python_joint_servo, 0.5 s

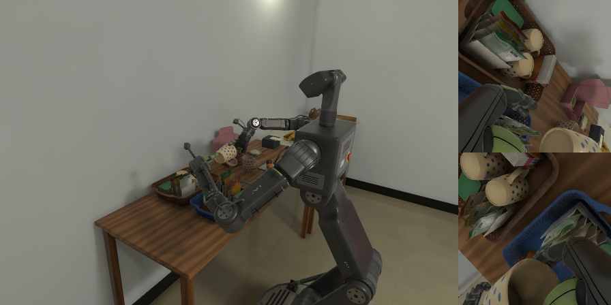R joints 74 46 -75 96 108 -53 122, 518 -43 274, 0 100 -10, 24 -9 -97, 76, tips 15 2 125, 23 95 127, 6 90 125, -10 42 56, -22 42 51. L joints 34 46 -30 103 92 -53 91, 517 112 277, 0 -100 0, -72 0 70, 90, tips 15 6 125, 23 -99 125, 7 -99 125, -9 -40 66, -21 -39 59. Torso joints 459. Base. Camera -289 1166 830, 52 -78 -36, -83 -56 2
right.servo_j([1.288, 0.800, -1.316, 1.678, 1.878, -0.925, 2.126])
right.gripper.move(0.076)
right.move_thumb(0.015, 0.002, 0.125)
right.move_index(0.023, 0.095, 0.127)
right.move_middle(0.006, 0.090, 0.125)
right.move_ring(-0.010, 0.042, 0.056)
right.move_little(-0.022, 0.042, 0.051)
left.servo_j([0.597, 0.802, -0.517, 1.801, 1.602, -0.917, 1.590])
left.gripper.move(0.090)
left.move_thumb(0.015, 0.006, 0.125)
left.move_index(0.023, -0.099, 0.125)
left.move_middle(0.007, -0.099, 0.125)
left.move_ring(-0.009, -0.040, 0.066)
left.move_little(-0.021, -0.039, 0.059)
torso.move(0.459)
base.move(0.000, 0.000, 0.000)

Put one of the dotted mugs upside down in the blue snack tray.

right.servo_j([1.219, 0.791, -1.289, 1.674, 1.925, -0.850, 2.060])
right.gripper.move(0.061)
right.move_thumb(0.015, 0.021, 0.126)
right.move_index(0.024, 0.092, 0.128)
right.move_middle(0.006, 0.074, 0.123)
right.move_ring(-0.011, 0.043, 0.056)
left.servo_j([0.599, 0.801, -0.517, 1.800, 1.605, -0.920, 1.590])
left.move_ring(-0.009, -0.040, 0.065)
